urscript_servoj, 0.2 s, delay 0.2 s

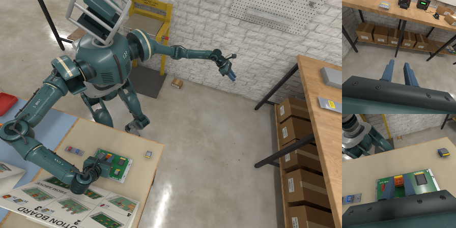R joints 92 60 -105 79 -39 90 -107, 430 -279 56, -37 65 -66, 86 50 1, 23. L joints 13 60 17 88 -135 60 13, 526 642 121, 77 33 -55, 40 -92 1, 27. Torso joints 358. Base. Camera 764 -327 888, -32 46 -83, 68 72 13
servoj([1.6132, 1.0493, -1.8246, 1.3801, -0.6844, 1.5737, -1.8713]) # right
rq_move(202) # right
servoj([0.2221, 1.0525, 0.2990, 1.5313, -2.3630, 1.0526, 0.2245]) # left
rq_move(193) # left
set_torso([0.358])
set_base([0.000, 0.000, 0.0000])

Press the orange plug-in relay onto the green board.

servoj([1.6091, 1.0412, -1.8256, 1.3801, -0.6896, 1.5679, -1.8649]) # right
rq_move(255) # right
servoj([0.2246, 1.0527, 0.2964, 1.5299, -2.3632, 1.0526, 0.2245]) # left
set_base([0.000, 0.000, -0.0003])
